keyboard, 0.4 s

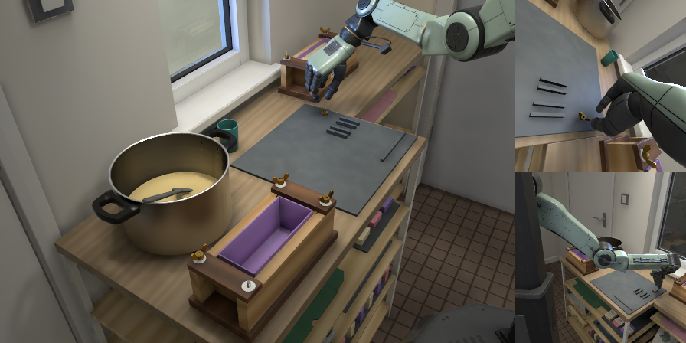R 160 635 1197, -8 98 18, -91 0 -40, 6, tips 19 38 149, 21 74 150, 7 52 89, -13 48 79. Base. Camera 703, -3 60 80, 100 4 0

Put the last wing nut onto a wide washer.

> f26 w3 q1 x1
